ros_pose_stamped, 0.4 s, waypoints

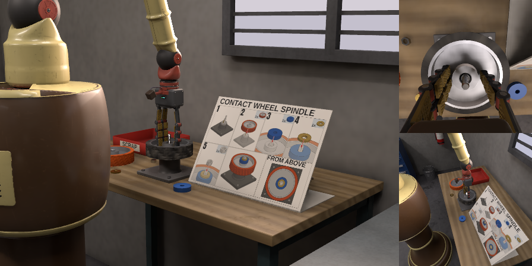R 499 -160 115, 0 0 -100, -37 -93 0, 56. Base. Camera -1100 -894 512, 91 36 -21, 36 -93 0
pose: {position: {x: 0.4987, y: -0.1601, z: 0.1146}, orientation: {x: -0.982, y: 0.187, z: 0.002, w: 0.001}}
gripper: {position: 0.0559}
base: {forward: 0.0000, left: 0.0000, turn_left: 0.000}

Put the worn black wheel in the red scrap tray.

pose: {position: {x: 0.4985, y: -0.1601, z: 0.1148}, orientation: {x: -0.982, y: 0.187, z: 0.001, w: 0.001}}
gripper: {position: 0.0362}
base: {forward: 0.0000, left: -0.0003, turn_left: 0.000}
